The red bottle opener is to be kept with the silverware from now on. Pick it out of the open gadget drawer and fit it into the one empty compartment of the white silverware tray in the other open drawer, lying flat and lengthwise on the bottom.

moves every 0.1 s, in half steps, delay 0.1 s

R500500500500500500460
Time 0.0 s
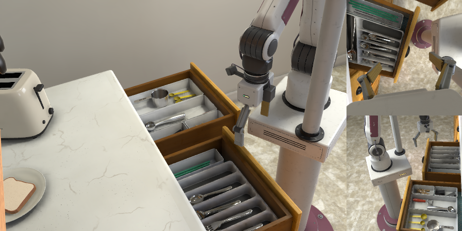C539 R542677443500600500561500579144

R495502509499496501460
R487504526497488503460
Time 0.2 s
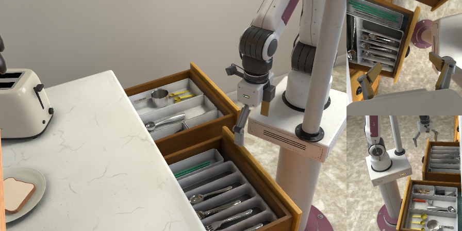C539 R542677443500600500561500580144

R473506551497480506500
R458510578496474507500
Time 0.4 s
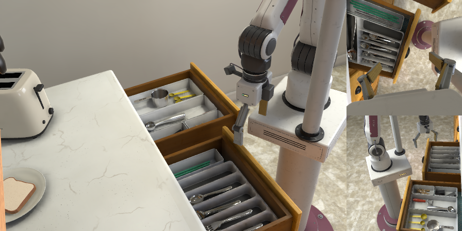C539 R541677445499600499558502582137

R448514599496470510460
R440516610496466513460
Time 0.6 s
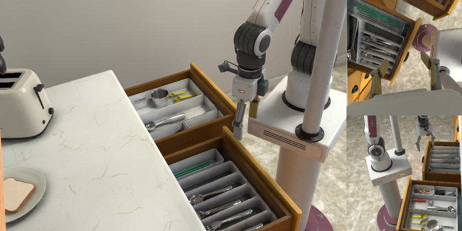C539 R537678452497600497551504586099

R437516616496462516460
R436516620496460516460
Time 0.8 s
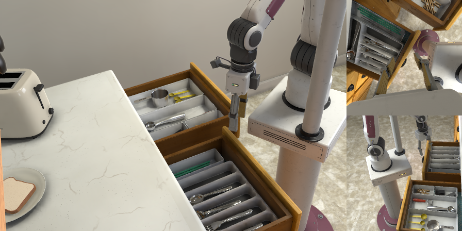C539 R532679461494600495542507591053

R439516617498460517470
R440516613499460516500
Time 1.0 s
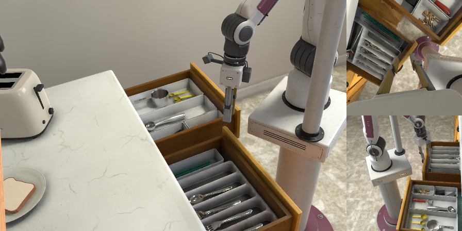C539 R527681471491599492531510595025

R443514607501462517500
R444514603501464517500
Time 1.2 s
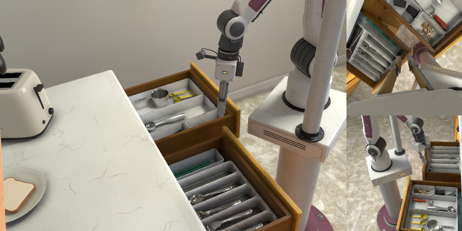C539 R522682480487599490519512597020

R448514599501464517500
R448514596504464517500
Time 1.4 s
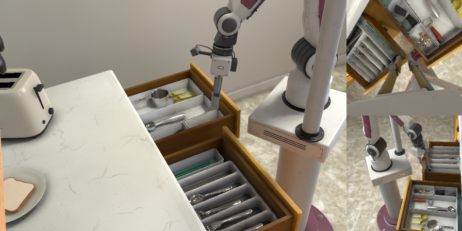C539 R517683489484598488508514599020

R448516596504466517500
R448518596504466517500
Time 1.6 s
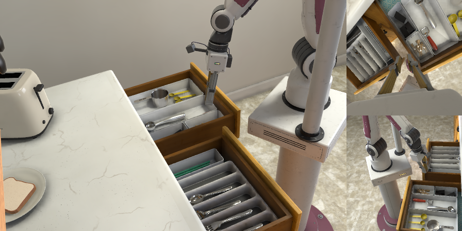C539 R514684495481597486500514599020

R449526594504468517500
R450534593504468517500
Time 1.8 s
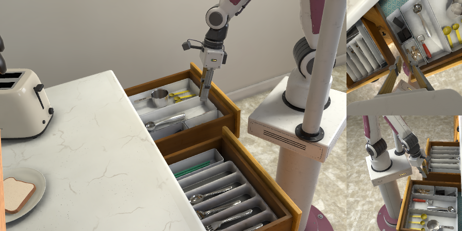C539 R508686505478596484487513598020

R453546584505470515500
R457556577505470515500
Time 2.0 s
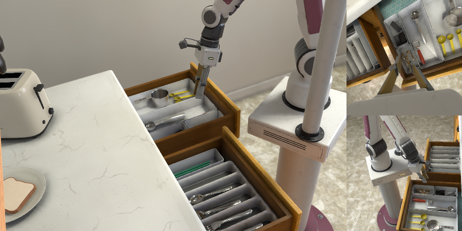C539 R504689512475595483477512597020

R465566562503474514500
R475572548503476514500
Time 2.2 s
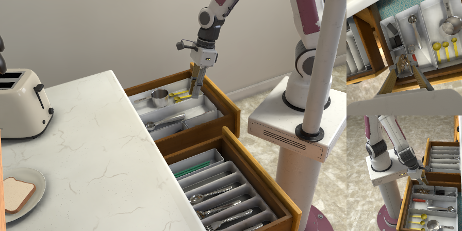C539 R501694518472594481468509594020

R482578532503480511500
R491584519503486508500
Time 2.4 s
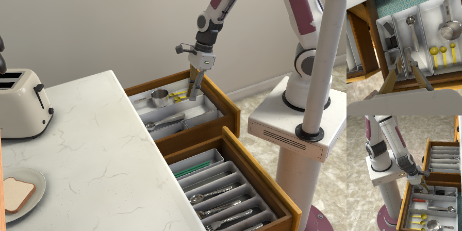C539 R499700522470593480462508592020

R496586507503490506500
R501576501
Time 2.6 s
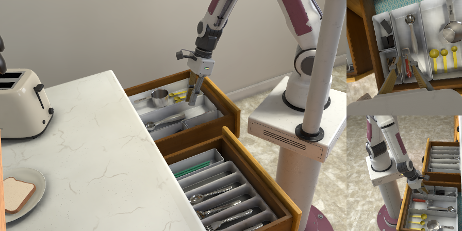C539 R498707524469593479458507591020

R503560500
R501536499501500501500
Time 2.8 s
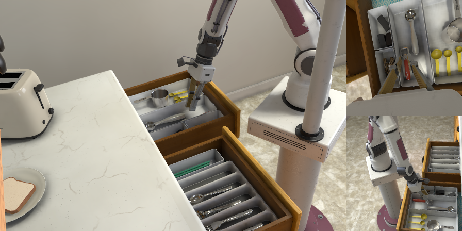C539 R498713524469593479457506590020

R500516500
hold
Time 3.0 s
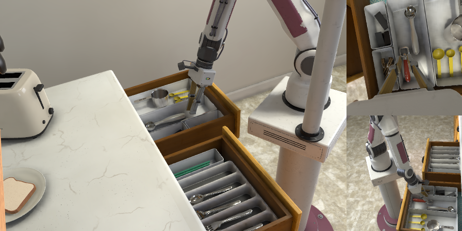C539 R498717524468593479457505590020

hold
R500502500
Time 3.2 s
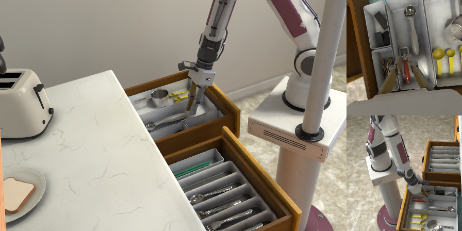C539 R498717524468593480457505590020

R501512499501502499500
R501524499503504497500
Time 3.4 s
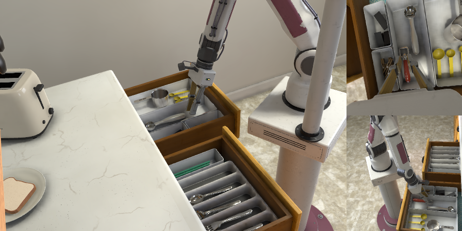C539 R498717524468593480457505590020

R500536497504506496500
R501544499504506496500
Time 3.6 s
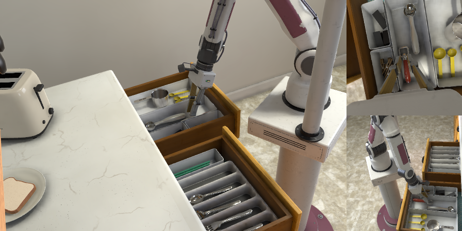C539 R498719524469593481458505591020

R500540500
R501534499
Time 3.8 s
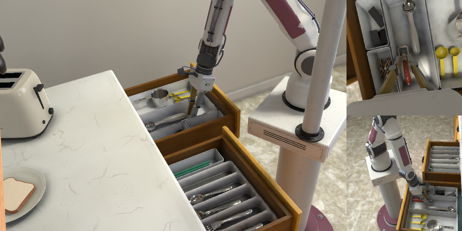C539 R498723523470594482460504591020

R500520500
R500512500
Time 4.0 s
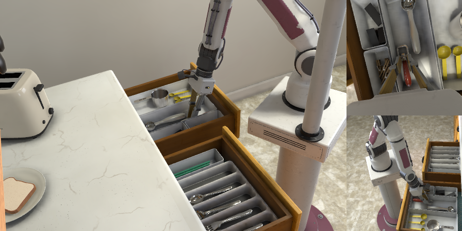C539 R498725523470594483460504592020

hold
hold
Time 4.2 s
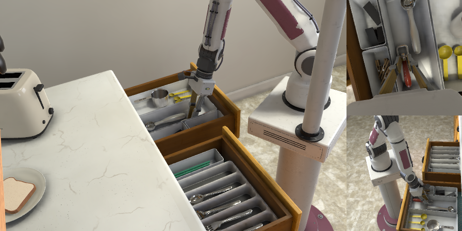C539 R498726523470594483460504592020

hold
R500500500500500500480
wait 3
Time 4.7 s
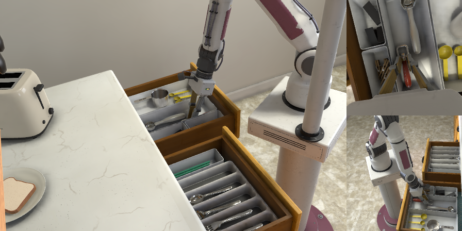C539 R498727523470594483460504592020

hold
hold
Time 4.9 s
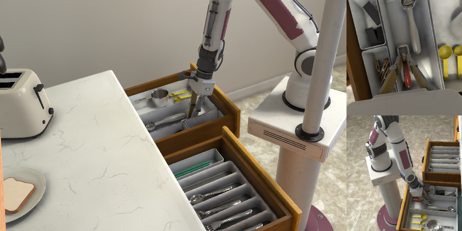C539 R498727523470594483460504592017

hold
hold
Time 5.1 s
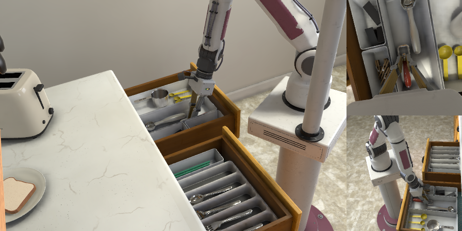C539 R498727523470594483460504592014

R500482500
R500464500
